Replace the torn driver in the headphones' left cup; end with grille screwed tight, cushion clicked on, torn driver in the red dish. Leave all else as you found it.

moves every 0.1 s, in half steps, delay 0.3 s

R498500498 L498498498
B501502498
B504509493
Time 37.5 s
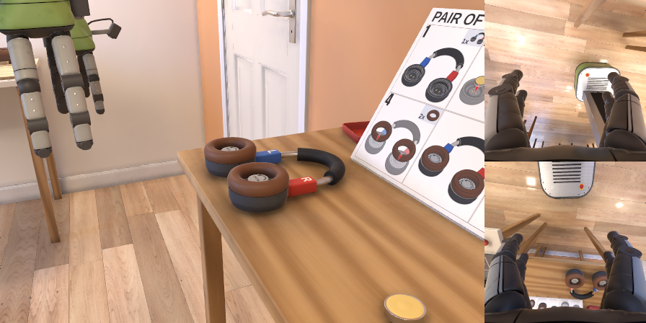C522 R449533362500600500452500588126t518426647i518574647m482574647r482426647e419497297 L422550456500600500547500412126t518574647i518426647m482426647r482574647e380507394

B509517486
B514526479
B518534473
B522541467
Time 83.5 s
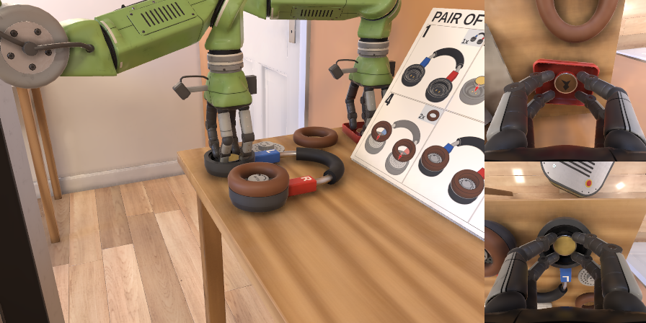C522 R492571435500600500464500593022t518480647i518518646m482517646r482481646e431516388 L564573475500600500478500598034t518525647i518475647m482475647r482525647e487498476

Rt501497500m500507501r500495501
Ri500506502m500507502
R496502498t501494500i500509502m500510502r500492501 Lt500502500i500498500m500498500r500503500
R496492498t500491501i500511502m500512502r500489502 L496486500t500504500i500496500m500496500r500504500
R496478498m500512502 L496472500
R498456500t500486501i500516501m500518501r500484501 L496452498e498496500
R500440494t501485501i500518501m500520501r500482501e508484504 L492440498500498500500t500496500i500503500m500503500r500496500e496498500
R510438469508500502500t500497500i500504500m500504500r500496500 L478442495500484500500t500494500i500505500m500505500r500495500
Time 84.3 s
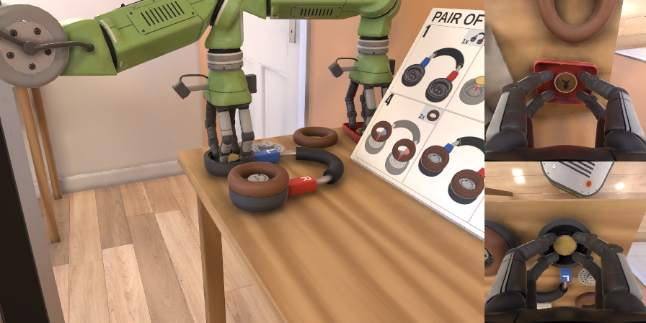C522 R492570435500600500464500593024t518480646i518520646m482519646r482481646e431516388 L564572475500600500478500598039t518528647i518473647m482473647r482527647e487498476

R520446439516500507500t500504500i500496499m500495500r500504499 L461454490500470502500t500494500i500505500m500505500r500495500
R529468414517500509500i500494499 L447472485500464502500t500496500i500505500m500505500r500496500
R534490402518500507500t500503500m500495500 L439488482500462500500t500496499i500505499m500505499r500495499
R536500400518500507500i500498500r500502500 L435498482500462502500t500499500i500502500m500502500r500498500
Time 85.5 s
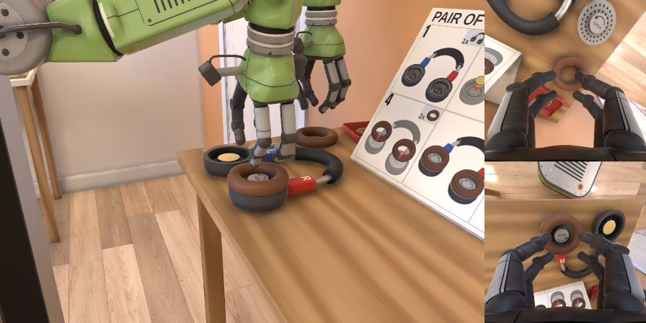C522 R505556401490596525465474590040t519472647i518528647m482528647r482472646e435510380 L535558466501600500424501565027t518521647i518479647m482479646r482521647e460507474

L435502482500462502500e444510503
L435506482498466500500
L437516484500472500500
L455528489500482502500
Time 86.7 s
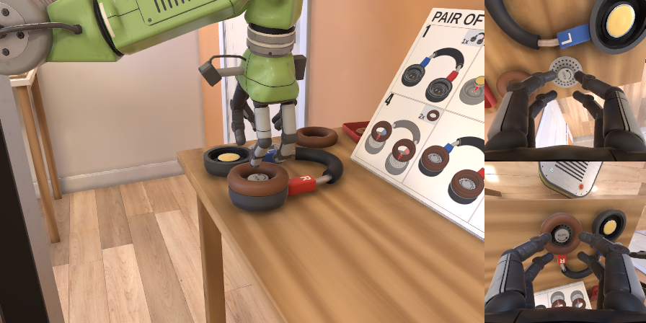C522 R505556402491597524465474590040t519472647i518528647m482528647r482472646e435510380 L510564460500600500401500488026t518521647i518479647m482479646r482521647e434511475

hold
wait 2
L498500502
hold
hold
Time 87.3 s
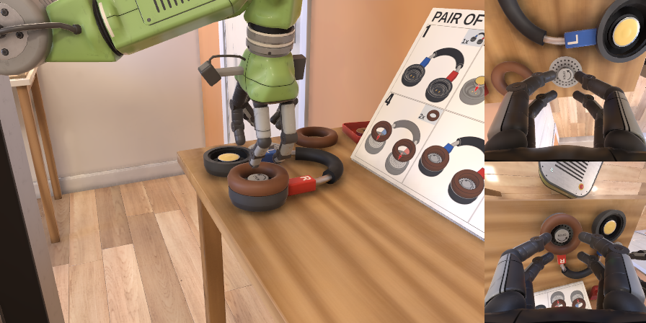C522 R505556402491597524465474590040t519472647i518528647m482528647r482472646e435510380 L510564460500600499403500478026t518521647i518479647m482479646r482521647e434510475

hold
L498514500
L496530498
L496538498
L498538500
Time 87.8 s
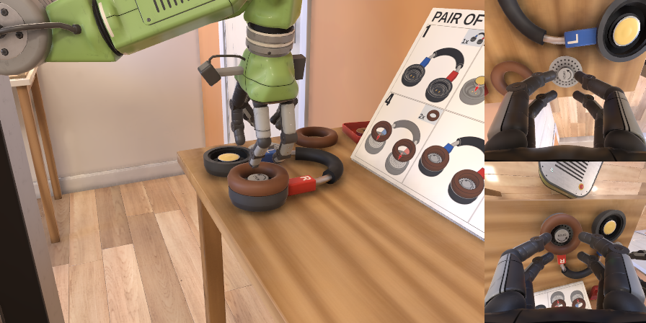C522 R505556402491597524465474590040t519472647i518528647m482528647r482472646e435510380 L510564460500600499402500478026t518521647i518479647m482479646r482521647e434510475

L498532500
L498524500500500498500
L498512500
hold
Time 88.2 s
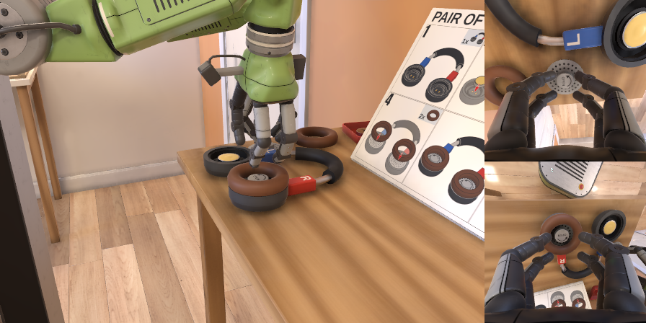C522 R505556402491597524465474590040t519472647i518528647m482528647r482472646e435510380 L509572459499600500402499478026t518521647i518479647m482479646r482521647e434512475

L498502500
hold
Lt500497500i500503500m500502500r500497500
Lt500495500i500508500m500508500r500495500
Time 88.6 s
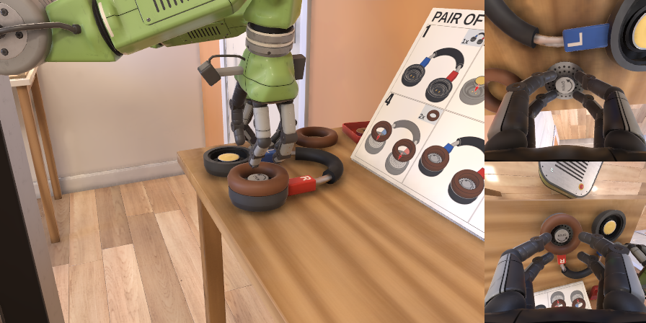C522 R505556402491597524465474590040t519472647i518528647m482528647r482472646e435510380 L509575459500600500402500478026t518521647i518479647m482479646r482521647e434513475

Lt500495500i500510500m500510500
Lt500494500i500505500m500505500r500495500
Lt500494500i500499500m500504500r500495500
Li500498500r500495500
Lt500497498i500506498m500505498r500496498
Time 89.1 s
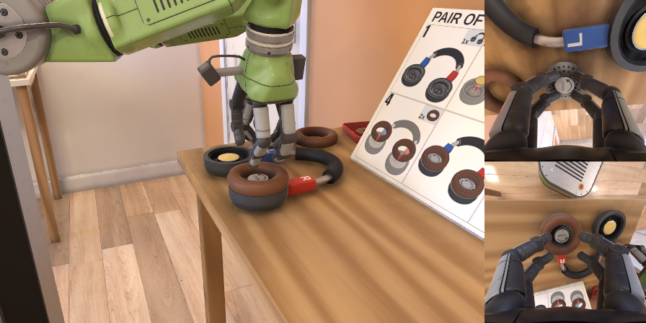C522 R505556402491597524465474590040t519472647i518528647m482528647r482472646e435510380 L509575459500600499402500478016t518516647i518485647m482486647r482517647e434513475

Lt500495497i500512496m500510496r500493497
L498500502t500492496i500516494m500515494r500489495
L498488500i500512496m500512495r500490496
L498476500i500510496
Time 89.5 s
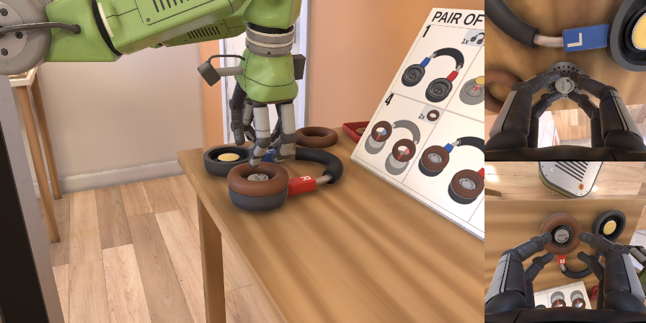C522 R505556402491597524465474590040t519472647i518528647m482528647r482472646e435510380 L509575459500600499402500478012t518513646i518486646m482488646r482512646e434513475

L496458498500492500500m500509496
L494446494500484500500
L487446483500476500500
L478454471500468500500e492484498
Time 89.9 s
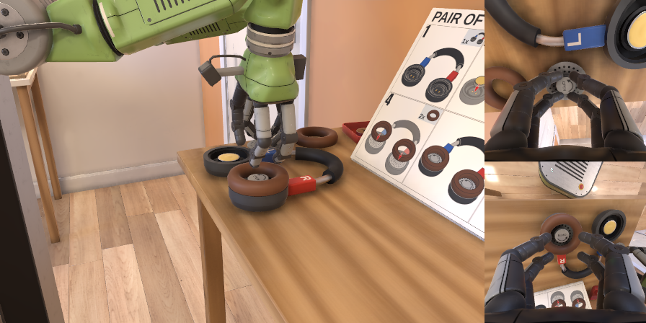C522 R505556402491597524465474590040t519472647i518528647m482528647r482472647e435510380 L509570459500600499403500476009t519513646i518489646m482491645r482511646e433512475

L468470460500464500500
L463486452500464502500
L461494450500464502500
L463498450500464500500
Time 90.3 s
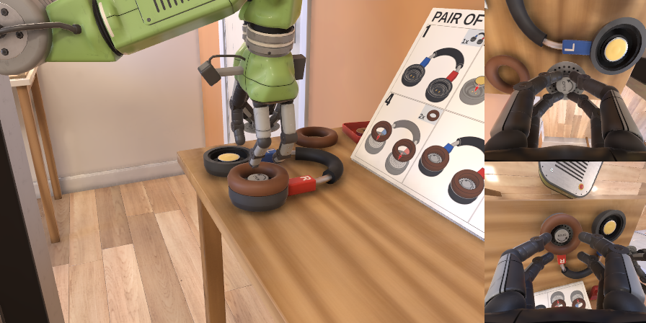C522 R505556402491597524465474590040t519472647i518528647m482528647r482472646e435510380 L505561454501600500411501455009t519513646i518489646m482491645r482511646e431508474

L461500450500464500500
L461500450498466500500
L467500456498478500500
L474502466
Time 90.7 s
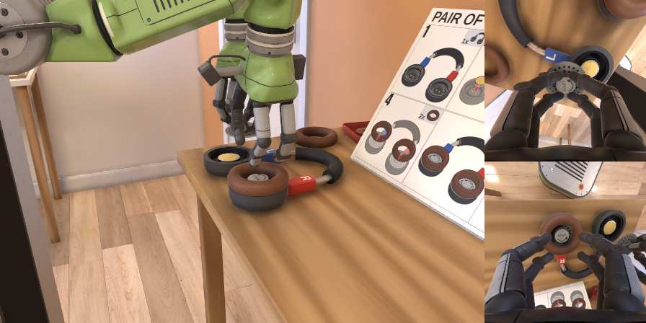C522 R505556402491597524465474590040t519472647i518528647m482528647r482472646e435510380 L498560444501600500424501435009t519513646i518489646m482491645r482511646e428506474

L483500481
hold
hold
hold
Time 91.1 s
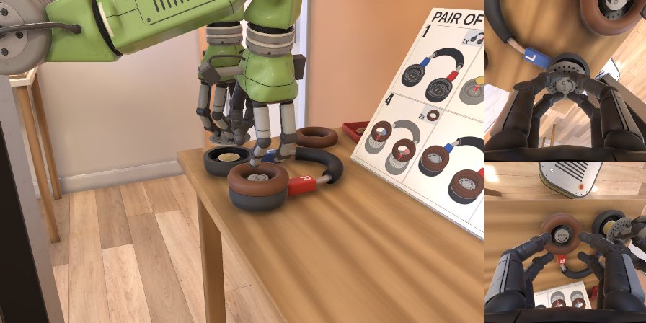C522 R505556402491597524465474590040t519472647i518528647m482528647r482472646e435510380 L492561435501600500433501426009t519513646i518489646m482491645r482511646e426505475

R498510502 L494512496
R498522504 L490524493
R498524504 L492528496
R498522502500498500500 L496528498
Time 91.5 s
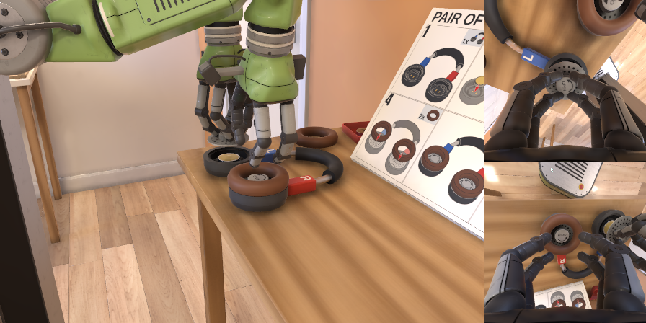C522 R505556402491597524465474590040t519472647i518528647m482528647r482472646e435510380 L492561435500600500433500426009t519513646i518489646m482491645r482511646e426504475

R498522502 L498524500
R498518502 L498518502500506500500
R496514502 L498508500500544500500
R496512502e496504500 L498506502500588500500e500520500
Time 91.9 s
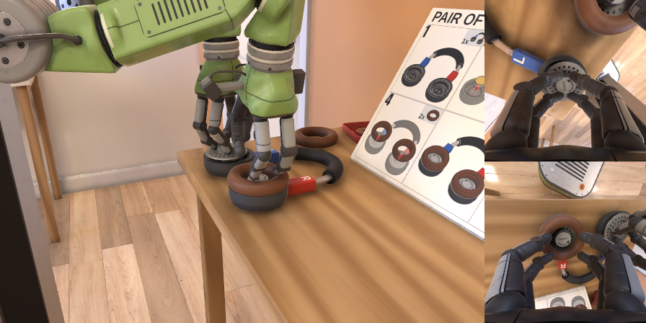C522 R505561402490597524464474590040t519472647i518528647m482528647r482472646e435512380 L491567434500600500433500426009t519513646i518489646m482491645r482511646e425506475

Rt500497501r500498501e498512500 L498506502500608502500e498514502
L498506502502612502500i501511496
L498506502502612500500
Rt500496502r500497501 L498508502502614500500
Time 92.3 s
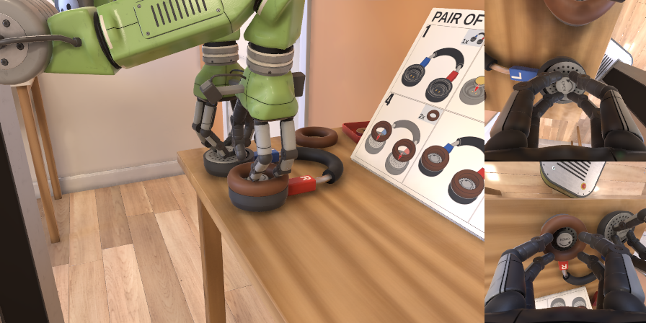C522 R505562402491597523464476590038t519474646i518528647m482528647r482474646e435513380 L491568433501600499408500460008t519512645i518488646m482491645r482511645e425509475

Rt499495502 L498508502502612502500
Rr500496501 L496508502502612502500
L498508504502614500500
Rt500494502 L498508504504614500500
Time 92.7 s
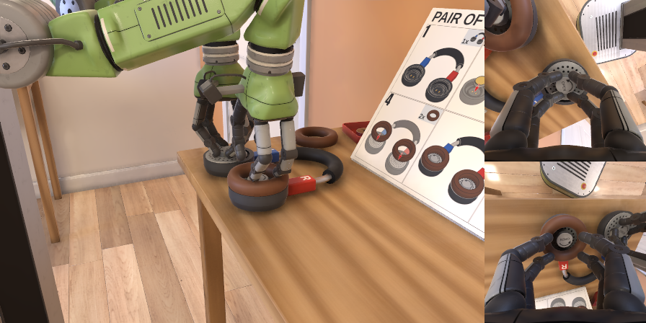C522 R505562402491597523464476590038t519474646i518528647m482528647r482474646e435514380 L491568433501600499409501541008t519512645i518488646m482491645r482511645e425511475

L498508504504612500500
Rt500494502r500496501 L498508502502612500500
Rt500493502 L498508504502614500500
Rr500495501 L498508504502614500500
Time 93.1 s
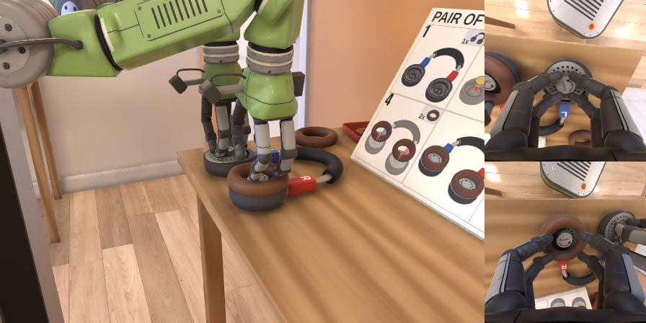C522 R505562402491597523464476590038t518474646i518528647m482528647r482473646e435514380 L491568433500600499468501595008t519512645i518488646m482491645r482511645e426514475

Rr500495502 L498508504502614500500t499494498i501511496m501508497r501491496
L498508502502612500500
Rt500493503 L500508502502612500500i501511496m501508497r501491496
Rt500493502 L500508502502614500500
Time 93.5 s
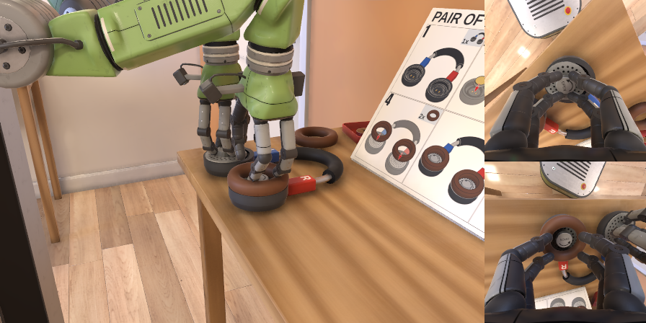C522 R505562402491597523464476590039t518473646i518528647m482528647r482473646e435514380 L490568433500600499548501588008t519512645i518488646m482491645r482511645e426516474

Rt500492502r500495501 L500508502502614500500i501511496m501507497r501491496
L498506502500614500500i501511496m501506498r501491496
L498506500500612500500i501511496m501505498r501491496
L498506500502614500500t498493497i501511496m501505498r501492497
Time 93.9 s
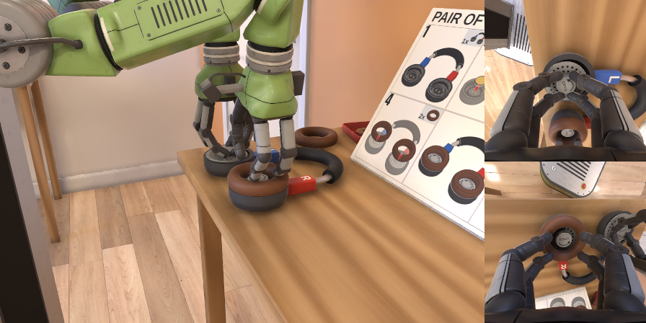C522 R505562402491597523464476590039t518473647i518528647m482528647r482472647e435514380 L490568434500600499597500523008t519513646i518489645m482493645r482511645e427519474

L498506500502614500500i502511496m502505498r501492497
L498508502502606500500t499495498i501508497m501504499r501494498
L500508502502566500500t500498500i500503499m500502500r500498500
L498508500502526502500t500501500i500499500m500499500r500501500
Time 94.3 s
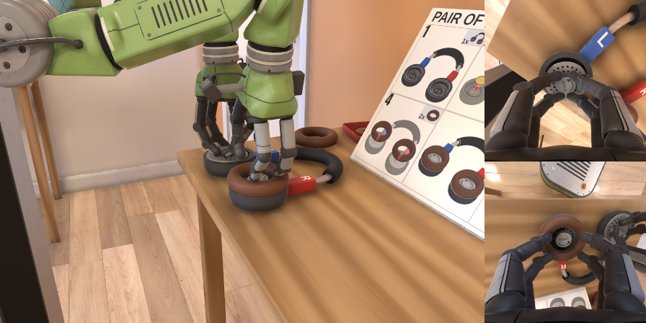C522 R505562402491597523464476590040t519472647i518528647m482528647r482472647e435514380 L490568434501600499577499436008t519512646i518488646m482492645r482510645e427522474

Lt500502500r500501500
Lt500503500i500499500m500498500r500502500
Rt499492502 Lt500504500i500498499m500497500r500503500
Lt499508501i500494500m500491501r500507501
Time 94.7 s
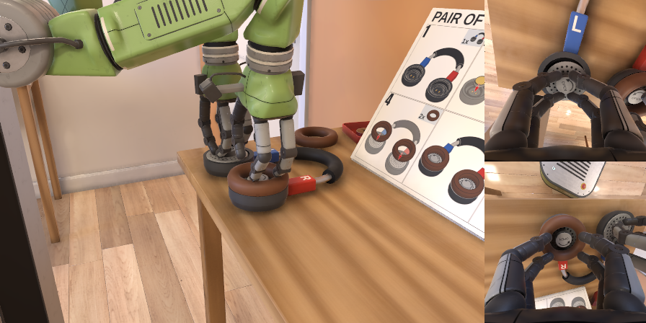C522 R505562402491597523464476590040t519472647i518528647m482528647r482472647e435514380 L490568434500600499555499416010t520512646i518487646m482492645r482511644e427523474

Rt499492501 Lt499510502i500492501m500487502r500510503
Rr500496500 Lt498511503i500491502m500485503r500512504
L500506500t498510502i500493501m500486503r500513504
L500504500t499511502i500492501m500485503r500516504
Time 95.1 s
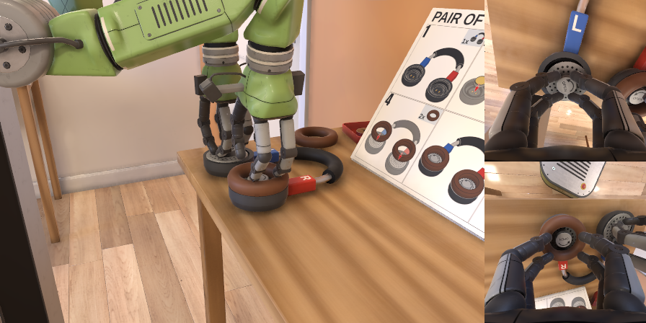C522 R505562402491597523464476590040t518472647i518528647m482528647r482472647e435514380 L490568434500600500554499416015t520515645i518484645m482489644r482513643e427523474

Rt500492502 L500494500t499512502i500491501m500485502r500518503
L500484500500492500500t500501501i500499501m500496502r500506502
L500484500500454500500t501494499i500506499m500507499r500492499
L500492500500412500500t501488497i500513497m500516497r500482496
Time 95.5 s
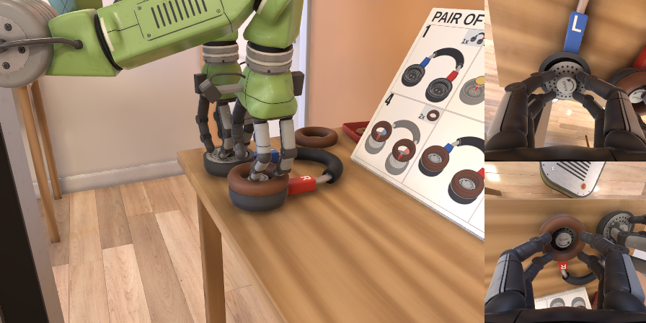C522 R505562402491597523464476590040t518472646i518528647m482528647r482471646e435514380 L490568434500600500554500416035t518526647i518476646m482475646r482523646e427523474

Rr500497501 L500498500500392500500t500497499i500502500m500503499r500497499
L500500500500390500500t500499500i500500501m500501500r500499500
L500500500500390500500r500504501
Rr500497502 L500500500500390500500
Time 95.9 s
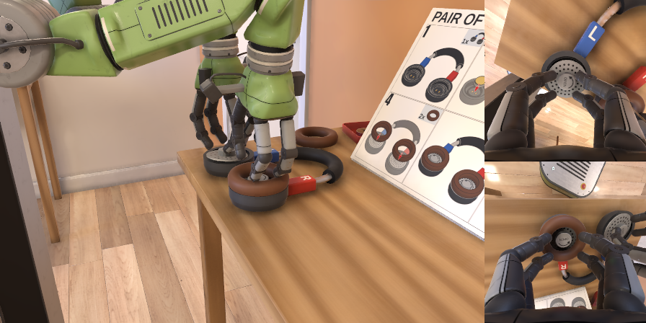C522 R505562402491597523464476590040t518472646i518528647m482528647r482471646e435514380 L490565434500600499590500456023t518520646i518482645m482481646r482517645e427520474

Rt500492503 L500500500500388500500
L500502500500388500500
L500500498500390500500
Rt500493502r500497501 L500500500500390498500
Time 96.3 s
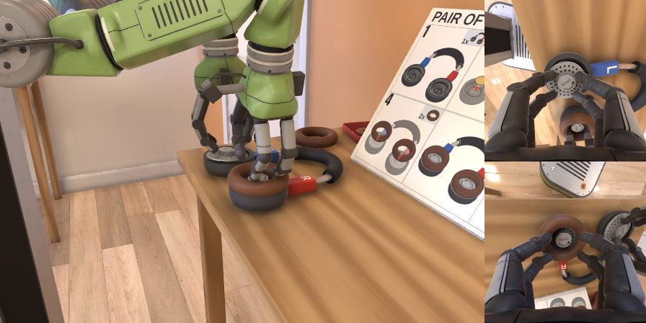C522 R505562402491597523464476590040t518472646i518528647m482528647r482472646e435514380 L490565434500600500596500527026t518522646i518479647m482479646r482521646e426517474

L500500500500390498500
L502500500498390500500
Rt500493501 L502500500498390500500
Rr500497500 L500500500500388500500
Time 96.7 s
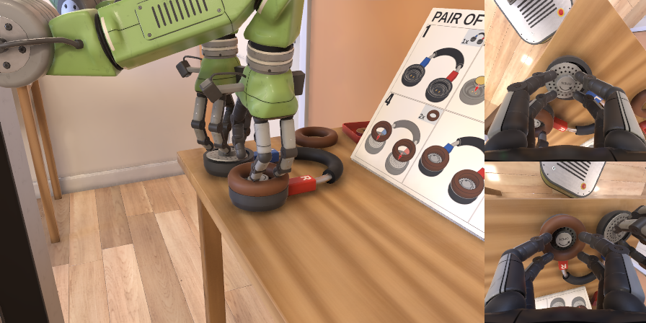C522 R505562402491597523464476590040t518472647i518528647m482528647r482472647e435514380 L490565434500600500545500589026t518522646i518479647m482479646r482521646e426513474

L500500498500390500500
L500500500500390500500
L500500500498388498500
L500500500498388498500
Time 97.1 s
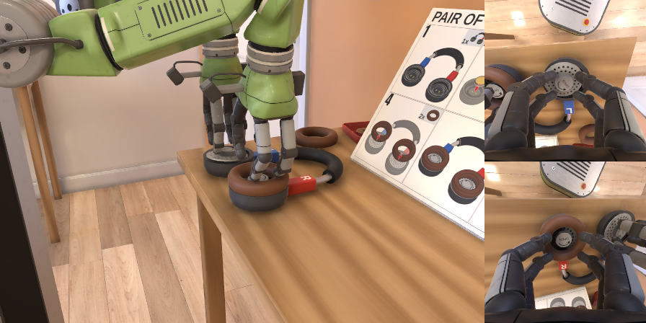C522 R505562402491597523464476590040t518473646i518528647m482528647r482472646e435514380 L490565434500600500456500590026t518522646i518479647m482479646r482521646e426508475

L500500500500390500500
Rr500497501 L500500500500390500500
L500500500500390500500
L500500500500388500500
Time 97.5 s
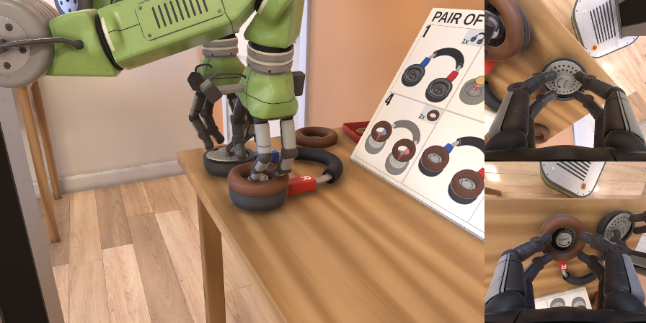C522 R505562402491597523464476590040t518472646i518528647m482528647r482472646e435514380 L490565434500600500404500527026t518521646i518479647m482479646r482521646e425504475

L500500498498390498500
L500500500500398498500
L500502500500434500500
hold
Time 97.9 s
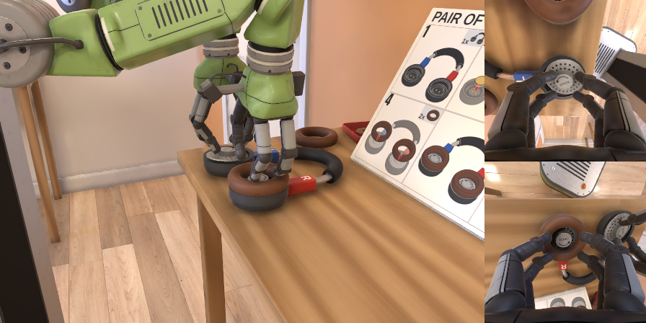C522 R505562402491597523464476590040t518472646i518528647m482528647r482472646e435514380 L490565434500600500410500457026t518521646i518479647m482479646r482521646e425501475

hold
L500498500
hold
L500502500
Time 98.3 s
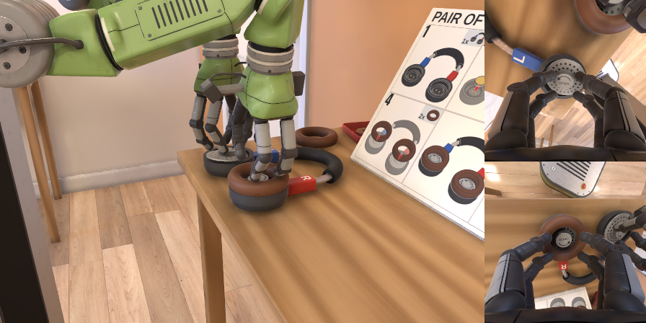C522 R505562402491597523464476590040t518472646i518528647m482528647r482472646e435514380 L490565434500600500433500425026t518522646i518479647m482479646r482521646e425498475

L502508500e500510500
Rt500494502e498506500 L502512500e502518498
L502514498
L502514498
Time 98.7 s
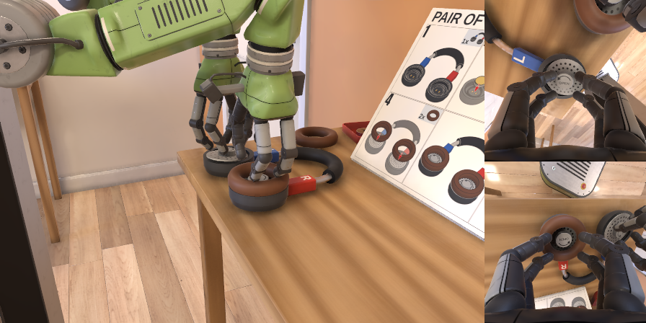C522 R505562402491597523464476590040t518473646i518528647m482528647r482472646e435514380 L490566434500600500433500426026t518522646i518479647m482479646r482521646e425499475

Rr500497502 L500510500
hold
Lt500496501i500505500m500504501r500496501
hold
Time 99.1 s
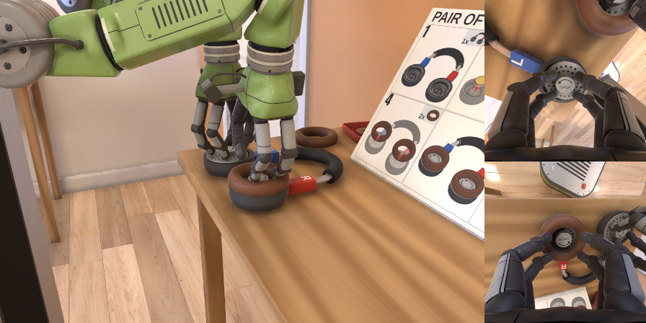C522 R505562402491597523464476590040t518473646i518528647m482528647r482472647e435514380 L491568434500600500433500426026t518521646i518479647m482479646r482521646e426501474

Lt500495500m500505500r500496500
Rr500497501 Lt500494500i500506500m500506500r500494500
Lt500494500i500501500m500506500
Lt500494500m500506500r500495500
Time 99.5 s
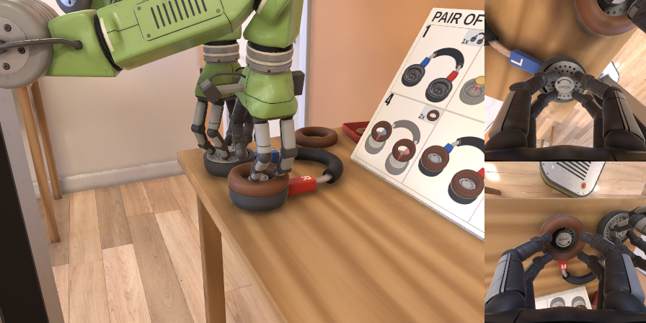C522 R505562402492597523464476590039t518473647i518528647m482528647r482472647e435514380 L491568433500600499433500426020t518519647i518483647m482482647r482519647e426501475

Lt500493499m500506499r500494499
Rr500497500 Lt500493499m500507499r500494500
Lt500499499
Lm500507499r500501500
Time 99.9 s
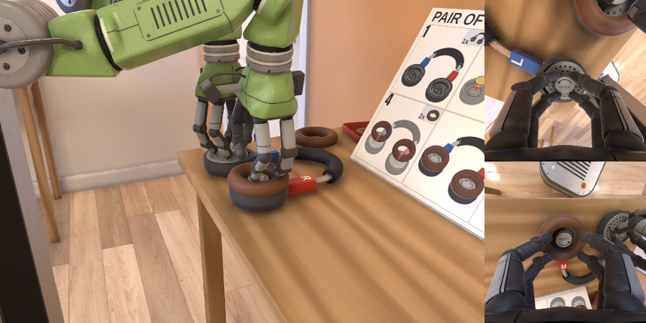C522 R505562402492597523464476590039t518473647i518528647m482528647r482472647e435514380 L491567433500600499433500426015t518514647i518484647m482487647r482514647e426501475

Lm500508499
Li500502499m500506498r500498499
Lt500495498i500508497m500509496r500491497
Lt500490496i500514494m500515492r500485494
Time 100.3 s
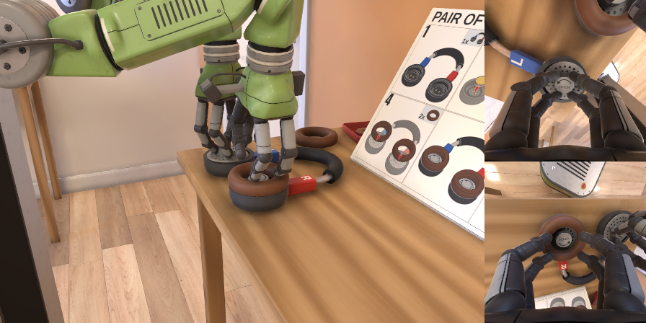C522 R505562402491597523464476590039t518473647i518528647m482528647r482472647e435514380 L491568434500600499433500426014t519513646i518483647m482488648r482512647e426501475

Lt500487495i500517493m500520490r500482492
Lm500518492r500485494
Lr500486494
Lr500485493
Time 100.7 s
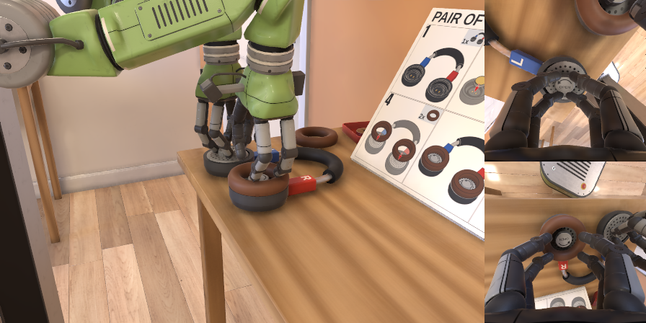C522 R505562402491597523464476590039t518473647i518528647m482528647r482472647e435514380 L491568434500600499433500426009t519512646i518487646m482491646r482508646e426501475

Rr500498501
hold
Rt500494501
L498504500
L500498500t499491496i500514495m500515493r500487494
L502494504i500513495
L504494508t499493497i500511496m500512494r500489495
L502500508t499495498i500508497m500510496r500492496
